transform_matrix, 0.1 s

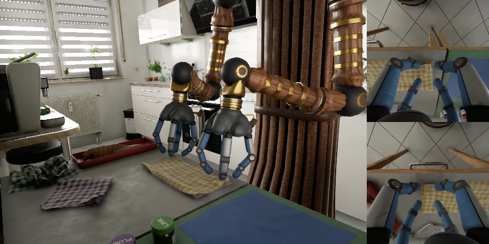R 521 -104 800, 21 0 -98, 70 70 15, 56, tips 0 -38 179, 38 0 178, 0 38 178, -37 0 179. L 523 149 800, 21 0 -98, -68 71 -14, 55, tips 0 37 179, 38 0 178, 0 -37 179, -37 0 178. Base. Camera 1007 630 1100, -58 -79 -22, -80 60 -5
right matrix: -0.685 0.698 0.210 0.521 0.713 0.701 -0.002 -0.104 -0.149 0.149 -0.978 0.800; gripper: 0.056; thumb: 0.000 -0.038 0.179; index: 0.038 0.000 0.178; middle: 0.000 0.038 0.178; ring: -0.037 0.000 0.179
left matrix: -0.698 -0.685 0.210 0.523 -0.700 0.714 0.003 0.149 -0.152 -0.145 -0.978 0.800; gripper: 0.055; thumb: 0.000 0.037 0.179; index: 0.038 0.000 0.178; middle: 0.000 -0.037 0.179; ring: -0.037 0.000 0.178
base: 0.000 0.000 0.000

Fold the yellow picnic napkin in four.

right matrix: -0.685 0.698 0.209 0.512 0.713 0.701 -0.001 -0.104 -0.147 0.148 -0.978 0.804; ring: -0.038 0.000 0.179
left matrix: -0.697 -0.685 0.211 0.514 -0.700 0.714 0.002 0.150 -0.152 -0.146 -0.978 0.803; middle: 0.000 -0.037 0.178
